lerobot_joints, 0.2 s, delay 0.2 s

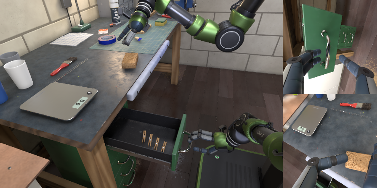R joints -8 16 107 57 -99 78, 600 -15 419, 49 38 -78, 50 -86 -11, 59, tips 0 27 116, 12 103 128, -12 103 128. L joints -81 -21 80 -30 -59 97, 281 49 47, 91 0 -42, -42 0 -91, 45, tips 0 32 145, 12 -30 147, -12 -30 146. Torso joints 531. Camera 270 587 691, 32 -74 -59, -93 -35 -7
{"right_j1.pos": -7.6, "right_j2.pos": 16.4, "right_j3.pos": 107.4, "right_j4.pos": 57.3, "right_j5.pos": -98.8, "right_j6.pos": 78.2, "right_grip.pos": 47, "right_thumb_x.pos": 0.0, "right_thumb_y.pos": 26.8, "right_thumb_z.pos": 115.9, "right_index_x.pos": 11.5, "right_index_y.pos": 103.3, "right_index_z.pos": 128.2, "right_middle_x.pos": -11.5, "right_middle_y.pos": 103.4, "right_middle_z.pos": 128.5, "left_j1.pos": -81.3, "left_j2.pos": -21.0, "left_j3.pos": 80.1, "left_j4.pos": -29.6, "left_j5.pos": -58.9, "left_j6.pos": 96.9, "left_grip.pos": 36, "left_thumb_x.pos": 0.0, "left_thumb_y.pos": 31.7, "left_thumb_z.pos": 145.4, "left_index_x.pos": 11.5, "left_index_y.pos": -30.4, "left_index_z.pos": 146.7, "left_middle_x.pos": -11.5, "left_middle_y.pos": -30.3, "left_middle_z.pos": 146.4, "t1.pos": 530.6}

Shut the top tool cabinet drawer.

{"right_j1.pos": -7.6, "right_j2.pos": 16.4, "right_j3.pos": 107.4, "right_j4.pos": 57.3, "right_j5.pos": -98.7, "right_j6.pos": 78.1, "right_grip.pos": 47, "right_thumb_x.pos": 0.0, "right_thumb_y.pos": 26.9, "right_thumb_z.pos": 115.7, "right_index_x.pos": 11.5, "right_index_y.pos": 102.6, "right_index_z.pos": 128.9, "right_middle_x.pos": -11.5, "right_middle_y.pos": 103.8, "right_middle_z.pos": 128.1, "left_j1.pos": -67.4, "left_j2.pos": -19.2, "left_j3.pos": 78.1, "left_j4.pos": -29.5, "left_j5.pos": -52.8, "left_j6.pos": 84.3, "left_grip.pos": 36, "left_thumb_x.pos": 0.0, "left_thumb_y.pos": 31.7, "left_thumb_z.pos": 145.4, "left_index_x.pos": 11.5, "left_index_y.pos": -30.5, "left_index_z.pos": 146.7, "left_middle_x.pos": -11.5, "left_middle_y.pos": -30.1, "left_middle_z.pos": 146.3, "t1.pos": 530.6}
